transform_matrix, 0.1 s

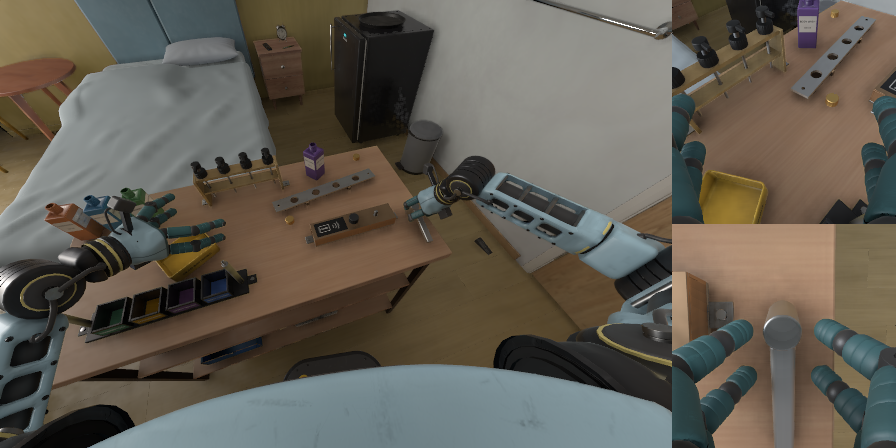R 498 -309 48, 38 6 -92, 18 -98 1, 39, tips 19 -28 131, 19 28 131, -19 28 131, -19 -28 131. L 440 246 192, 76 -47 -44, -56 -82 -9, 112, tips 19 66 131, 19 -66 131, -19 -66 131, -19 66 131. Base. Camera 124 -10 568, 57 -8 -82, -14 -99 0
right matrix: 0.909 0.179 0.376 0.498 0.168 -0.984 0.062 -0.309 0.381 0.007 -0.925 0.048; gripper: 0.039; thumb: 0.019 -0.028 0.131; index: 0.019 0.028 0.131; middle: -0.019 0.028 0.131; ring: -0.019 -0.028 0.131
left matrix: 0.322 -0.560 0.763 0.440 -0.313 -0.824 -0.473 0.246 0.893 -0.087 -0.441 0.192; gripper: 0.112; thumb: 0.019 0.066 0.131; index: 0.019 -0.066 0.131; middle: -0.019 -0.066 0.131; ring: -0.019 0.066 0.131
base: 0.000 0.000 0.000

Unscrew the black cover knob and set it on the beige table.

right matrix: 0.935 0.042 0.352 0.499 0.038 -0.999 0.020 -0.299 0.353 -0.005 -0.936 0.075
left matrix: 0.321 -0.560 0.763 0.440 -0.313 -0.824 -0.473 0.246 0.894 -0.087 -0.440 0.192
